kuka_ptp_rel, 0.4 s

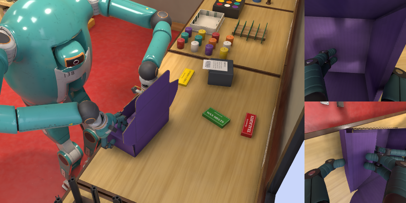R joints 83 67 -77 107 101 -52 -40, 469 -122 61, 4 47 -88, -4 88 47, 41, tips 0 -30 130, 12 30 130, -12 26 130. L joints 87 39 -74 92 78 -82 -19, 487 56 18, 4 -3 -100, 1 100 -3, 90, tips 0 54 145, 12 -53 146, -12 -53 147. Torso joints 459. Base. Camera 1012 -659 933, -43 59 -68, 82 58 -1

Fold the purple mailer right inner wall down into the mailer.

R: PTP_REL {A1 11.18, A2 -10.04, A3 -8.88, A4 -1.35, A5 -12.12, A6 -14.86, A7 17.92}
R: GRIP(34.7)
R: SET_thumb({thumb_x 0.0, thumb_y 1.4, thumb_z -1.0})
R: SET_index({index_x 0.0, index_y -1.5, index_z -1.0})
R: SET_middle({middle_x 0.0, middle_y -1.1, middle_z -0.4})
L: PTP_REL {A1 0.23, A2 0.13, A3 0.10, A4 0.18, A5 0.04, A6 -0.13, A7 0.10}
L: GRIP(85.7)
SET_torso({t1 -1.0})
